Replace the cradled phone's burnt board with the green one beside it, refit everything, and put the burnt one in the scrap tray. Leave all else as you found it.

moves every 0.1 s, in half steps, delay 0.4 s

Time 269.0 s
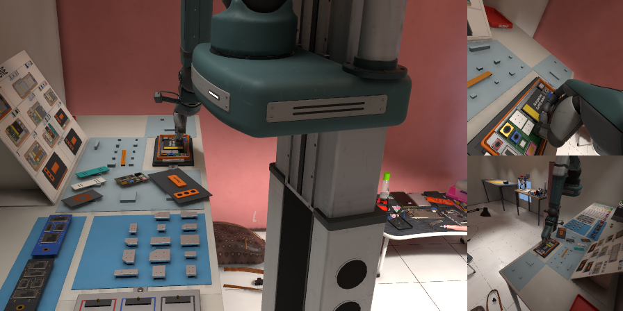C522 R466625570489599492485507599000t518535606i519555608m507544565e484485532

R499510498
hold
hold
Rt500503499m500501500
Rt500501500i500499500m500501500
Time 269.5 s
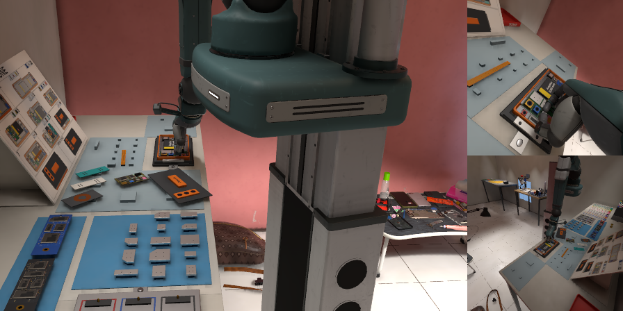C522 R466630562488599491485507599000t518535606i519555608m507544565e482488533

Rt500499500i500501500m500499500
Rt500496501i499503500m500499500
Rt500495501i499505500
Rt500498500
Ri500503500
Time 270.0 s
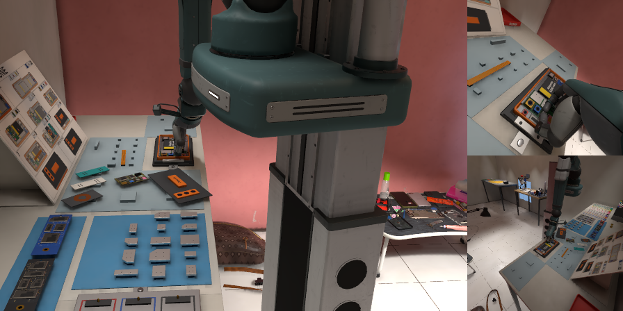C522 R466630562488599491485507599000t518535606i519555609m507544564e482488533

Ri500502500
R501500502
R502494504
R504488507503500501500
R507482517507500501500i500502500m500500503
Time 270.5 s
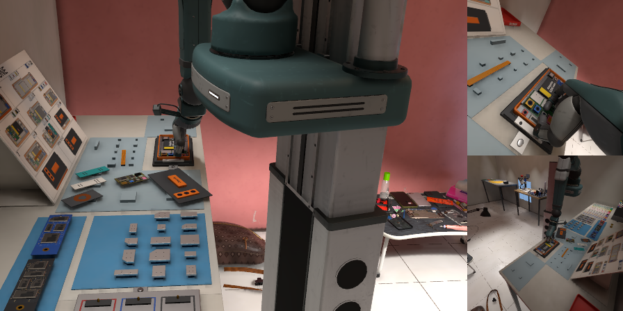C522 R466630562488599491485507599006t518531606i518560608m507543564e482488533

R509478525510500502500i500501500m500500506
R509480525509500500500m500500506
R508486519507500501500m499500506
R505492509
Rm500500503
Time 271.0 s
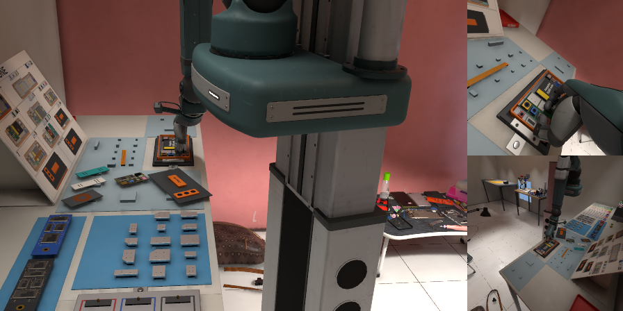C522 R467627564488599494485504599006t518531606i518562608m507543566e484486533

hold
hold
hold
hold
hold
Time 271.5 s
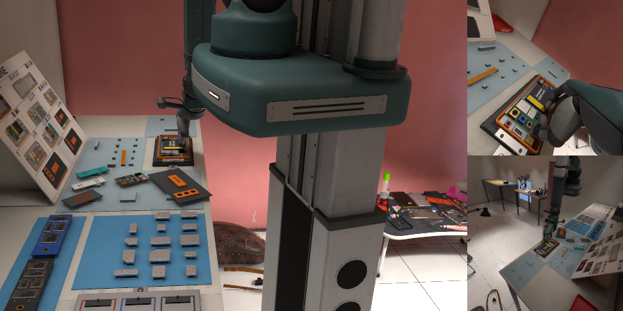C522 R468625568488599498485500599006t518531606i518562608m507543574e485485533

R496504488496498500500
R491506478492496497500
R488512473492496497500
R489514474492496497500
R493512483
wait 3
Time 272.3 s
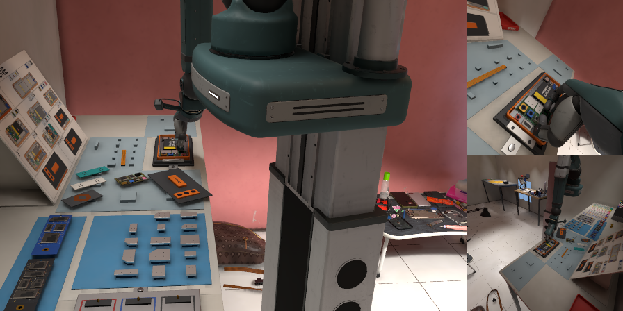C522 R466627562489599492483506598007t518531606i518562608m507543574e483486532

R500504500
R500510500
R500512500
R500510500
hold
R500502500
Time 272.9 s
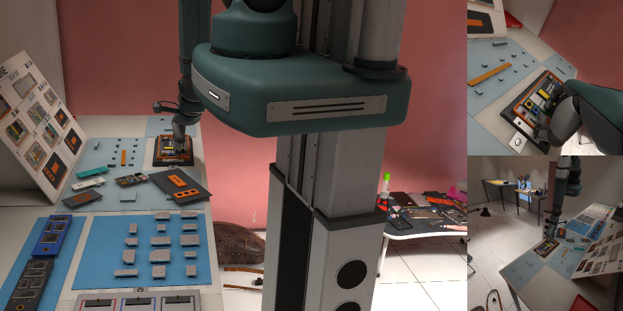C522 R466629562490599491483507598007t518531606i518562608m507543574e482487532

hold
hold
hold
hold
hold
Rt499505500i500494499
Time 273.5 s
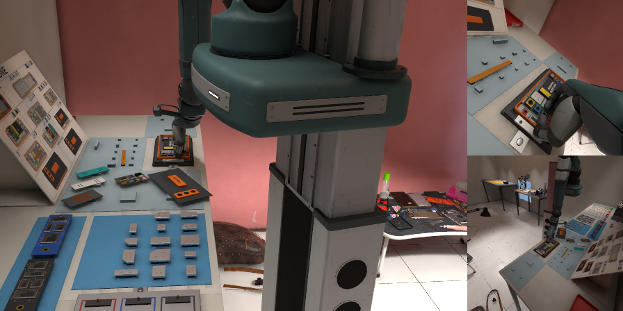C522 R466630562490599492483507598006t518531606i518562608m507543574e482488533

hold
Rt500504500i501495500
Ri500495500
Rt500497500i500499500
Rt500499498i500498498m500500499
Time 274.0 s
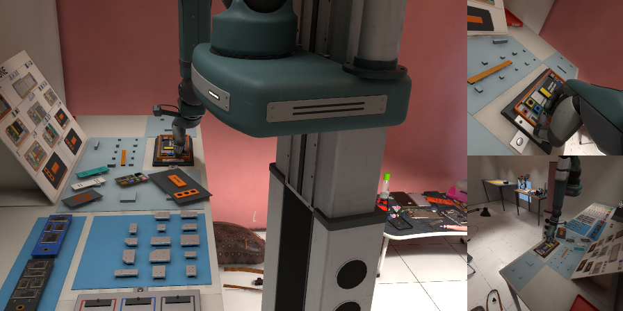C522 R466630562490599492483507598003t517534606i518560608m507543574e482488533

Rt501501498i501498498m500500497
R500500500t501503499i501497499
Rm500500497
Rt500503499m500500497
Rt500504499i500496499m500500497
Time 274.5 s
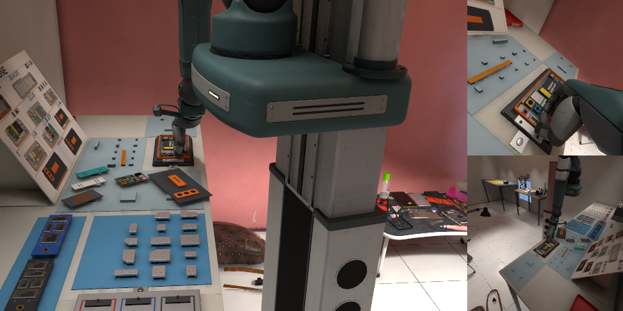C522 R466630562490599492483507598001t517534606i519556607m507543573e482488533

Ri500496498m500500497
Rm500500497
Rm500500497
hold
Rm500501498
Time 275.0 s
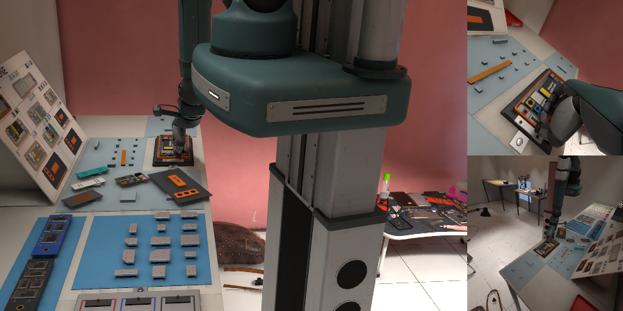C522 R466630562490599492483506598000t518535606i519555608m507543568e482488533

hold
hold
R500498500
R500496500498502501500
R500496500499504503500
R501498502499504503500
